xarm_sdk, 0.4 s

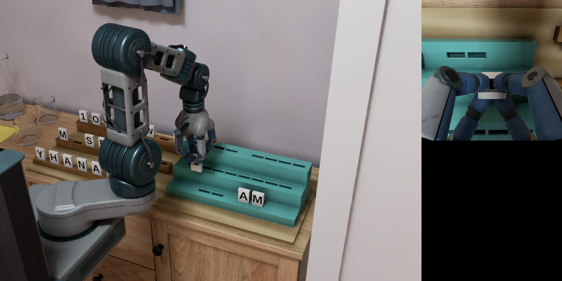R 424 -174 149, 5 1 -100, 70 72 4, 15, tips 0 -17 157, 17 0 157, 0 17 157, -17 0 157. Base. Camera -654 -722 917, 78 36 -51, 42 -91 -1
arm.set_servo_cartesian([424.0, -173.5, 149.2, 177.7, 1.8, 135.7])
arm.set_gripper_position(81)
arm.move_thumb(0.0, -16.8, 156.8)
arm.move_index(17.0, 0.0, 156.7)
arm.move_middle(0.0, 17.4, 156.6)
arm.move_ring(-17.3, 0.0, 157.0)
base.move(0.0, 0.0, 0.0)

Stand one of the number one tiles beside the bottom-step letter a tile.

arm.set_servo_cartesian([415.9, -239.2, 143.6, 177.6, 2.3, 135.7])
arm.set_gripper_position(4)
arm.move_thumb(0.0, -10.4, 154.0)
arm.move_index(6.8, 0.0, 151.9)
arm.move_middle(0.0, 7.3, 151.9)
arm.move_ring(-5.6, 0.0, 151.1)
